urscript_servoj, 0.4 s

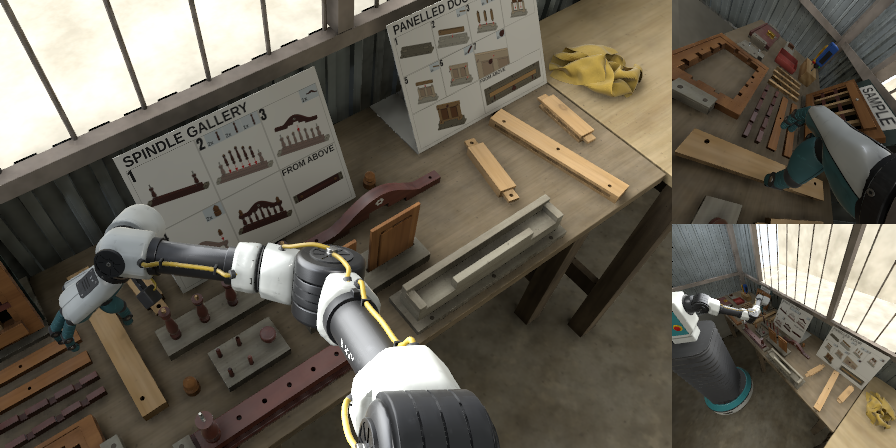R joints 11 55 75 82 -59 -44, 464 -529 116, 9 6 -99, 90 42 11, 79, tips 15 -1 124, 24 90 125, 6 95 125, -10 40 66, -21 39 59. Torso joints 426. Base. Camera 99 -57 1051, -5 -57 -82, -100 9 0
servoj([0.1948, 0.9563, 1.3115, 1.4364, -1.0310, -0.7740])
rq_move(46)
set_thumb([0.015, -0.001, 0.124])
set_index([0.024, 0.090, 0.125])
set_middle([0.006, 0.095, 0.125])
set_ring([-0.010, 0.040, 0.066])
set_little([-0.021, 0.039, 0.059])
set_torso([0.426])
set_base([0.000, 0.000, 0.0000])

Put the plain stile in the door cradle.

servoj([0.3196, 0.8352, 1.1412, 1.2919, -1.1810, -0.9552])
rq_move(88)
set_thumb([0.015, 0.008, 0.124])
set_index([0.024, 0.085, 0.125])
set_middle([0.006, 0.087, 0.125])
set_base([0.000, 0.000, 0.0005])
